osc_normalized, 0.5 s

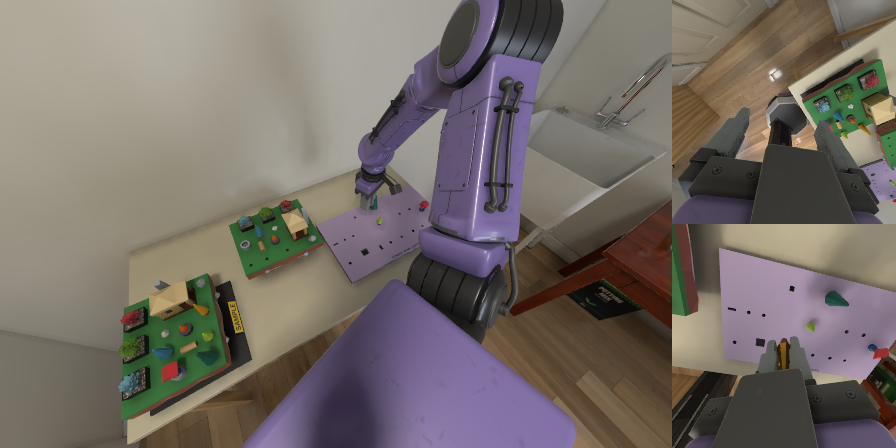R 381 -484 163, 1 -1 -100, 11 -99 1, 19. L 400 390 341, 0 0 -100, 50 -87 0, 94. Base. Head -45 53. Camera 102 -53 718, 42 -43 -80, -71 -70 0

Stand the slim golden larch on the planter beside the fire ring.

[0.223, 0.684, 0.207, 0.000, 0.000, 0.000, 1.00, 0.000, 0.000, 0.000, 0.000, 0.000, 0.000, -1.00, 0.000, 0.000, 0.000, 0.000, 0.000]
